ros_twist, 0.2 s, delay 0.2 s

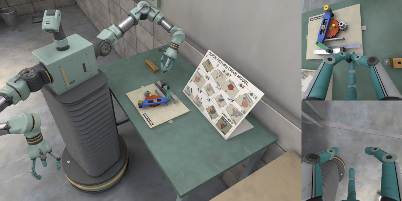R 421 -392 135, 30 -15 -94, -60 -79 -7, 75, tips 0 -46 147, 39 23 146, -39 22 146. L 287 518 111, 1 -58 -82, -99 -11 6, 8, tips 0 7 145, 11 -6 146, -15 -8 146. Base. Camera 1114 -440 1057, -51 51 -70, 71 70 -1

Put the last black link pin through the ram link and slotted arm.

right_twist: {linear: {x: 0.000, y: 0.000, z: 0.000}, angular: {x: 0.00, y: 0.00, z: 0.00}}
right_gripper: {position: 0.075}
right_thumb: {thumb_x: 0.000, thumb_y: 0.000, thumb_z: 0.000}
right_index: {index_x: 0.000, index_y: 0.000, index_z: 0.000}
right_middle: {middle_x: 0.000, middle_y: 0.000, middle_z: 0.000}
left_twist: {linear: {x: 0.081, y: -0.067, z: 0.001}, angular: {x: 0.08, y: -0.52, z: -0.43}}
left_gripper: {position: 0.000}
left_thumb: {thumb_x: 0.000, thumb_y: 0.000, thumb_z: 0.000}
left_index: {index_x: 0.000, index_y: 0.000, index_z: 0.000}
left_middle: {middle_x: 0.005, middle_y: -0.001, middle_z: -0.005}
cmd_vel: {linear: {x: 0.000, y: 0.000}, angular: {z: 0.00}}
